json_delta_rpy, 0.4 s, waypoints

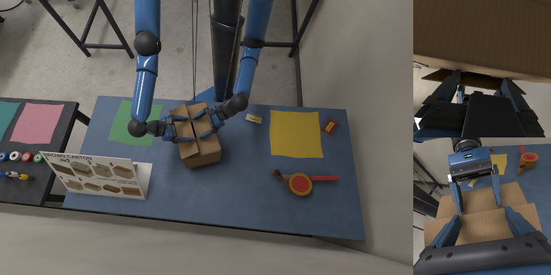R 514 110 238, -54 57 -63, 73 69 0, 94. L 474 142 211, 58 -60 -55, 72 70 0, 91. Base. Camera 755 391 1067, -28 -21 -94, -47 88 -6

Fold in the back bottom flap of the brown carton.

{"right": {"position": {"x": -1.3, "y": 6.4, "z": -11.9}, "rotation": {"roll": 2.7, "pitch": 2.3, "yaw": -4.4}}, "left": {"position": {"x": -9.0, "y": 3.4, "z": -3.2}, "rotation": {"roll": 0.1, "pitch": 0.6, "yaw": 0.0}, "grip": 1.00}, "base": {"forward": -0.1, "left": 0.0, "turn_left": 0.0}}
